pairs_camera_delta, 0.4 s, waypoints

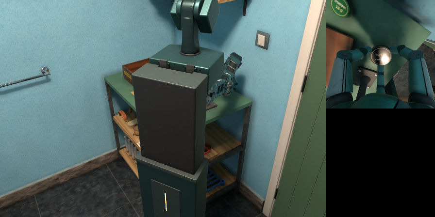R 380 -109 1705, 12 81 57, 46 47 -76, 51, tips 0 -33 152, 30 17 152, -29 17 152. Base. Camera 913, -5 -84 -55

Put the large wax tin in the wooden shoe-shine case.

position x=-3 y=-65 z=-32 rotation rx=-5.9 ry=-12.3 rz=-23.1 grip=-15 thumb thumb_x=+0 thumb_y=+9 thumb_z=-3 index index_x=-12 index_y=-7 index_z=-4 middle middle_x=+12 middle_y=-7 middle_z=-4 | base forward=+0 left=+0 turn_left=+0.0
